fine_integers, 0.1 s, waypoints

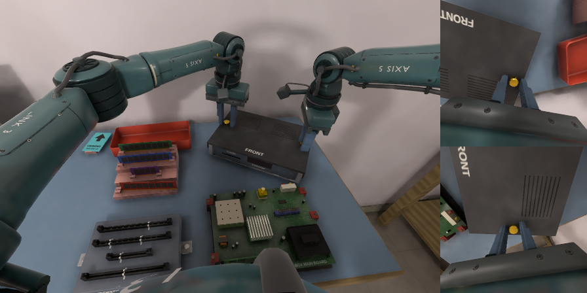R 555 -109 68, 0 0 -100, 100 7 0, 26. L 601 115 69, 0 -1 -100, 15 99 -1, 26. Base. Camera 109 19 438, 70 17 -69, 23 -97 0
55535,-10933,6760,21373,23024,29,2621,60069,11465,6902,-2330,-31298,200,2628,0,0,0

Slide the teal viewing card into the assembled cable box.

55512,-10836,7860,21339,23048,24,2621,59878,11833,8502,-2240,-31309,205,2628,-5,-31,-7
